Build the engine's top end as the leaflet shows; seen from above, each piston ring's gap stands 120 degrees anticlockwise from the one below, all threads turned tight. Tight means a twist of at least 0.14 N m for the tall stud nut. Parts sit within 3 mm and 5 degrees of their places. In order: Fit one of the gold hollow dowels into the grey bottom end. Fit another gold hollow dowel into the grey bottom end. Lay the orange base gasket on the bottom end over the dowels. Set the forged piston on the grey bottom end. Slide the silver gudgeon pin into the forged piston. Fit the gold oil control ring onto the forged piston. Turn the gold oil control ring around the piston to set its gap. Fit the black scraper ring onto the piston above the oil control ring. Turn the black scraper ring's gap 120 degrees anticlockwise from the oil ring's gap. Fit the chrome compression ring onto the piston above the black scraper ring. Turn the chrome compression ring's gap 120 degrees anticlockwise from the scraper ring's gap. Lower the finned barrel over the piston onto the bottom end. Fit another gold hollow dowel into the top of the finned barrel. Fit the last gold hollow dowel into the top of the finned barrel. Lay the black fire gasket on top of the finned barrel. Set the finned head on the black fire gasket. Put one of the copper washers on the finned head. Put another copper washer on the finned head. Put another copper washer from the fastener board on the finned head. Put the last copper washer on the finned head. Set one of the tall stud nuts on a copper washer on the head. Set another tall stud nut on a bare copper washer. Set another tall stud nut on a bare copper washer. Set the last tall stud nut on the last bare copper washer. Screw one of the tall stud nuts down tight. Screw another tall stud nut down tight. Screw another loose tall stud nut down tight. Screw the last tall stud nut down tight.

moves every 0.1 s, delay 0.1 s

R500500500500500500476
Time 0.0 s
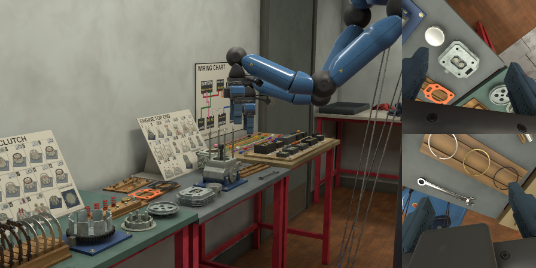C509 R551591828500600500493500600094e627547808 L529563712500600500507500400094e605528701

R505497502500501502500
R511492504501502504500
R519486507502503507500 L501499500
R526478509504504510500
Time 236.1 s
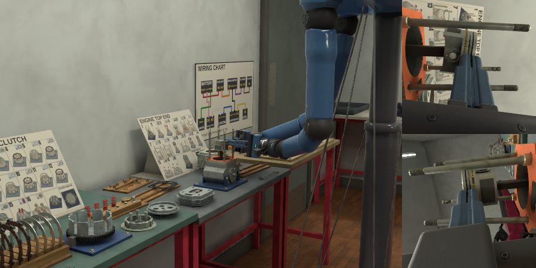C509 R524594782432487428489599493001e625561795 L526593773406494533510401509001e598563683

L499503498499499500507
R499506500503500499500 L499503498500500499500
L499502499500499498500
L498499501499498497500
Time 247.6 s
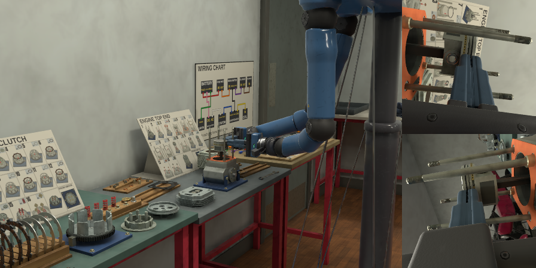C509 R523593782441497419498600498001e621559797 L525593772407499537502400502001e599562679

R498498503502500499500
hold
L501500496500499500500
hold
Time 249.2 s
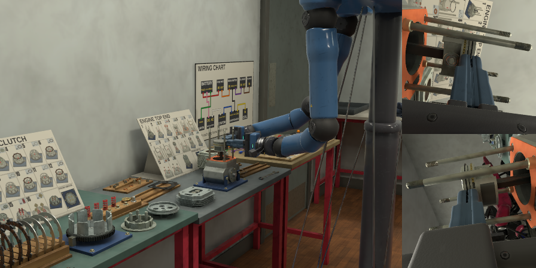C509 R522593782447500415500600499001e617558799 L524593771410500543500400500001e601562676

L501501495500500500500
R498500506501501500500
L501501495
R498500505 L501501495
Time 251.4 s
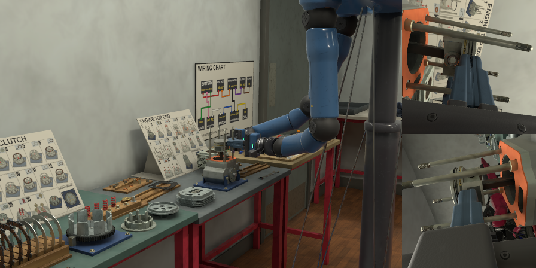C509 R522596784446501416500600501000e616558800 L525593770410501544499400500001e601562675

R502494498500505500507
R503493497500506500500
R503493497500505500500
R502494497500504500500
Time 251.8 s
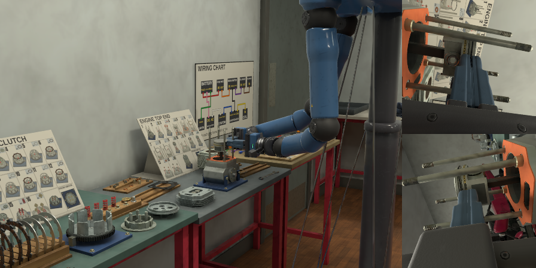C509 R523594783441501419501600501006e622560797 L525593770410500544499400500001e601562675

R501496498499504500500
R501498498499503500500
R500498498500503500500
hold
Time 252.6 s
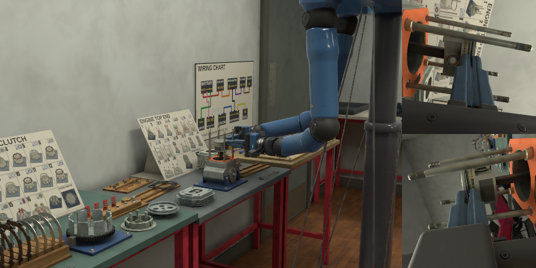C509 R524592782436501424501600500004e628561794 L525593770410500544499400500001e601562675

R499500500501500499500
R499500499502500498500
R500501499503500498500
R500501499503500498500
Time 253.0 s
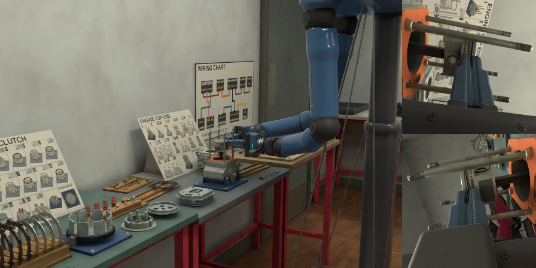C509 R524592782435502424502600501004e628561793 L525593770410500544499400500001e601562675

R499500499
R499500498
R499500498
R499499498
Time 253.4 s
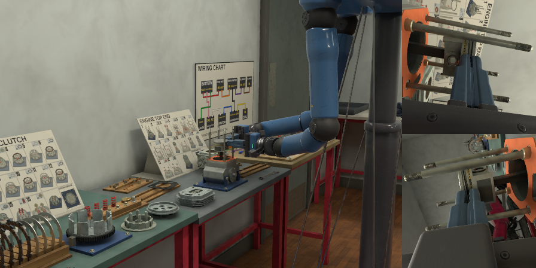C509 R524593781436506424504600504004e629561793 L525593770410500544499400500001e601562675

R499499498
hold
R500500499
hold
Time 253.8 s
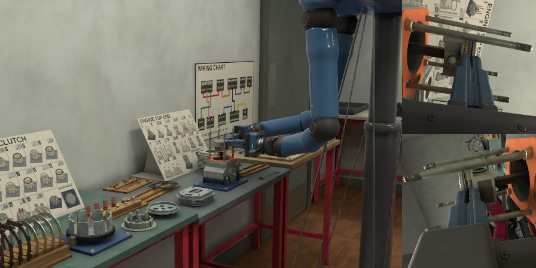C509 R523593781436506424504600504004e628561793 L525593770410500544499400500001e601562675

hold
R499500499
hold
R499500498
hold
hold
R499500498500500500495
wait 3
R499499498
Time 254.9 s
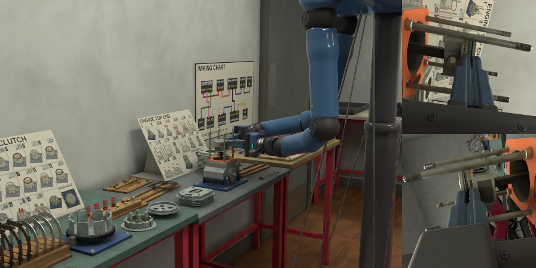C509 R523593781435505424504600504002e628561793 L525593770410500544499400500001e601562675

hold
hold
L500500498
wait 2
R499500498500500499500
R499500499 L500500497500500499500
R498500499499500499500
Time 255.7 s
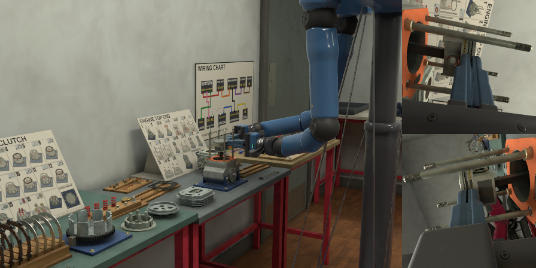C509 R523593781435506424504600504001e629561793 L525593770410501544499400500001e601562675

hold
R498501499500500499500 L500500496500499499500
R498501499500500498500
hold
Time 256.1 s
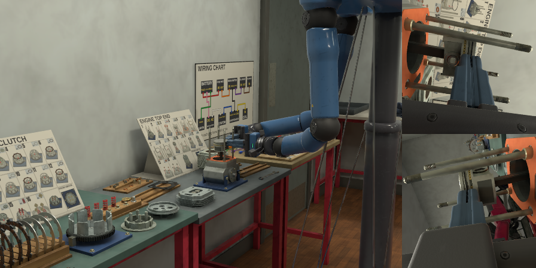C509 R523593781436505424505600503001e628561793 L525593770410502544498400500001e602562674

hold
L499500496
R497500500
L499500495501500499500
hold
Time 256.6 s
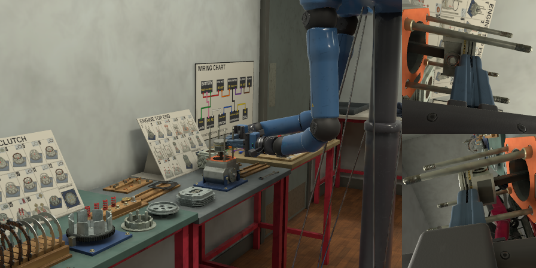C509 R523593781436506423506600503001e628561793 L525593770410502544497400500001e602562674

R496501500499500499500 L499500495
L498500495
hold
hold
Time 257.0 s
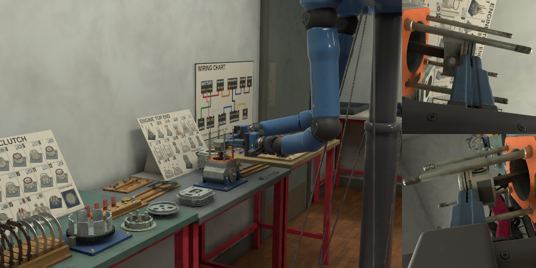C509 R523593781437505423506600502001e627561794 L524593770411503545497400499001e602562674

hold
hold
R496500500 L499501495
hold
R495500500 L498501494
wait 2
L498502494
L498503494501498500500
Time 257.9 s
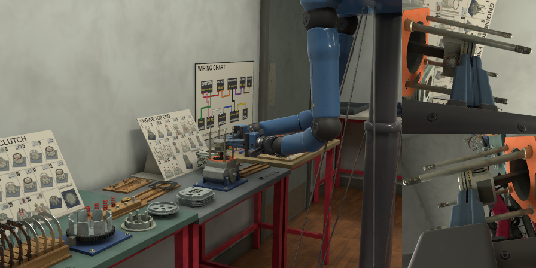C509 R523593781437506422507600502001e627561794 L524593770411502546497400499001e602562674

R495501500501502500500
L498503494501499499500
L498504494
hold
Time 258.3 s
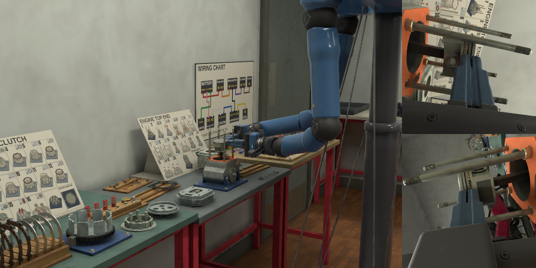C509 R523593781437506423506600503001e627561794 L524593770411501546497400497001e602562674

hold
hold
L498504494501498499500
L498505493
hold
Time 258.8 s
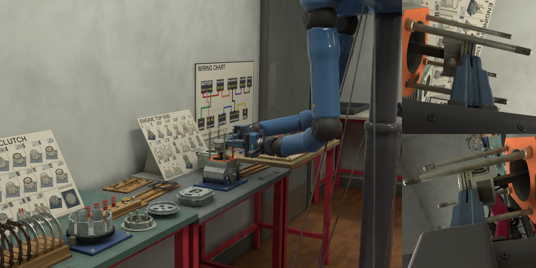C509 R523593781437506423506600503001e627561794 L524593770411501546498400496001e602562674

R495501500501501500500 L498505493501499499500
hold
hold
L499504494
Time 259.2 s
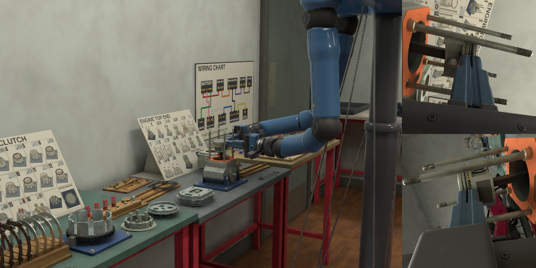C509 R523593781437506422506600503001e627561794 L524593770411500546498400495001e602562674

R495500500500502499500
hold
hold
hold
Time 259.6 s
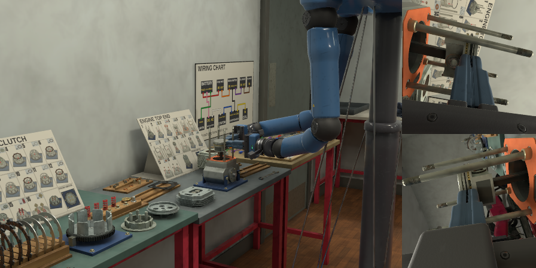C509 R523593781437507423506600504001e627561794 L524593770411500546498400495001e602562674

R495499500501501500500 L499504494501498499500
hold
R496499500501502500500 L499504494501499499500
hold
hold
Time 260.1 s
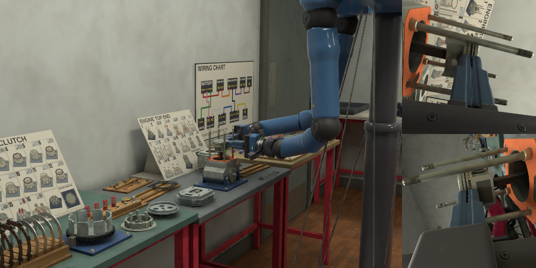C509 R523593781437508423506600505001e627561793 L524594770411499546497400493001e602562674

L499503495
R497499500500502500500 L499503495499498499500
L499502496500497499500
R498499500500502500500 L500502496
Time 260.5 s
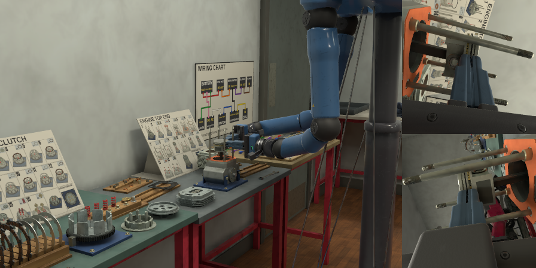C509 R523593781436508423505600506001e628561793 L524594770411499546497400493001e602562674

R499499500 L500502497
R499499500500502500500 L500501497499498500500
R500499500
L500501498500498500500
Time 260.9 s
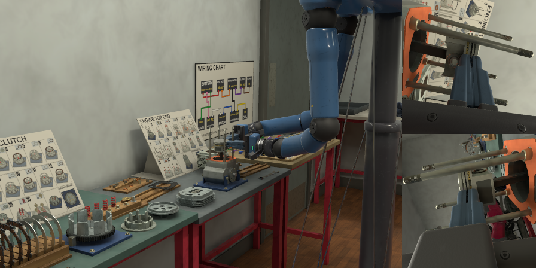C509 R523593781435508424505600506001e629562793 L524594770410500544497400493001e601562675

R499499500500501501500
hold
hold
hold
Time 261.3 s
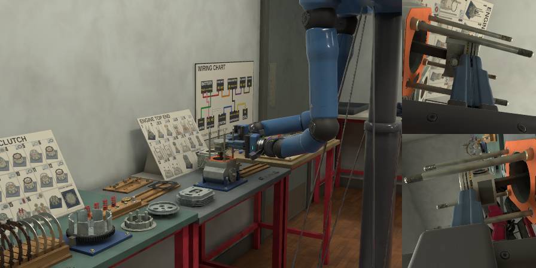C509 R523593781434508425505600506000e630562792 L524594770410499543497400493001e601562675

L500500499500500500500
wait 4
R500499500500500500512 L500500500500500500511
hold
R501500501
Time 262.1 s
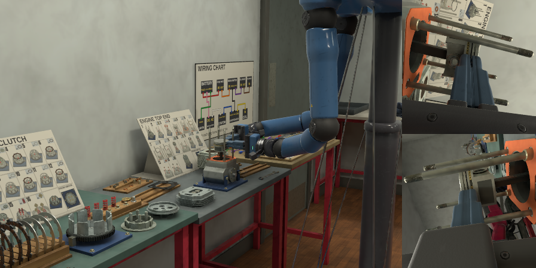C509 R523593781434508425505600506000e630562792 L524594770410499543497400493001e601562675

L500499499
R502500502 L502499499
R503499503 L504500498
R503499503 L506500498
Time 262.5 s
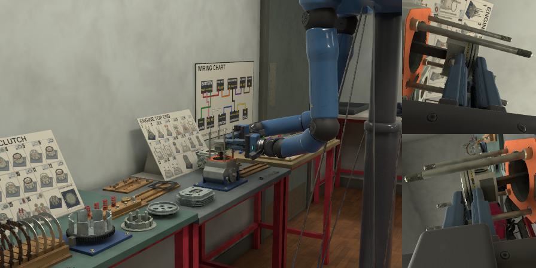C509 R523593781434508425505600506012e630562792 L525594770410499543497400493012e601562675

R503499503 L505500498
L503500499
hold
hold
